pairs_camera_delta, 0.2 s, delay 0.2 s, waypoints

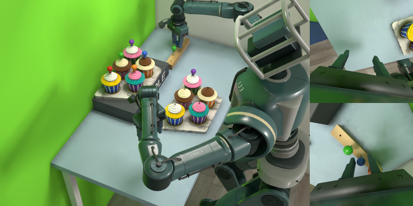R 111 -296 2103, 2 70 71, -57 -58 59, 37. L -18 118 1579, 2 70 71, 82 -41 39, 71. Base. Camera 1381, -2 -70 -72

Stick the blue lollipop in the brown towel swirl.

R: position x=+0 y=-1 z=+0 grip=-18 | L: position x=+0 y=+0 z=-1 rotation rx=-0.3 ry=+0.2 rz=-0.2 | base forward=+0 left=+0 turn_left=+0.0
